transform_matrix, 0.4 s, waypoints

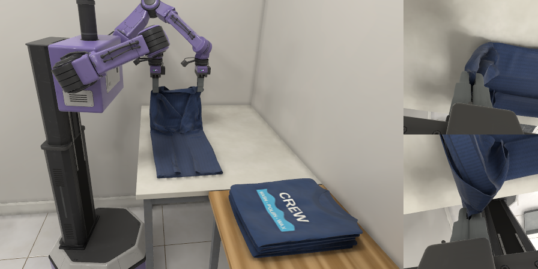R 278 184 214, 0 0 -100, 16 -99 0, 5. L 496 233 214, 0 0 -100, 15 -99 0, 7. Base. Camera 474 -1173 638, 3 90 -44, 100 -1 6
right matrix: 0.988 0.157 -0.003 0.278 0.157 -0.988 0.002 0.184 -0.002 -0.002 -1.000 0.214; gripper: 0.005
left matrix: 0.988 0.155 0.002 0.496 0.155 -0.988 0.000 0.233 0.002 0.000 -1.000 0.214; gripper: 0.007
base: 0.000 0.000 0.000

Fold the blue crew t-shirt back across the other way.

right matrix: 0.993 0.118 -0.003 0.285 0.118 -0.993 0.002 0.174 -0.002 -0.002 -1.000 0.214; gripper: 0.002
left matrix: 0.993 0.119 0.001 0.505 0.119 -0.993 0.001 0.215 0.002 -0.001 -1.000 0.215; gripper: 0.005
base: 0.000 0.000 0.037
